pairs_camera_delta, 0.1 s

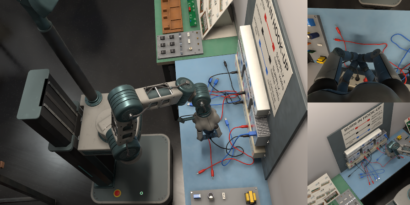R 238 133 1320, 27 61 75, 65 -69 32, 5, tips 0 -15 153, 7 0 150, 0 10 151, -12 0 153. Base. Camera 1377, -16 -47 -87

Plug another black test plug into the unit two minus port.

position x=+24 y=-11 z=-18 rotation rx=+5.0 ry=+21.1 rz=+11.8 grip=-5 thumb thumb_x=+0 thumb_y=+21 thumb_z=-14 index index_x=-26 index_y=+0 index_z=-22 middle middle_x=+0 middle_y=-28 middle_z=-23 ring ring_x=+33 ring_y=+0 ring_z=-27 | base forward=+0 left=+0 turn_left=+0.0
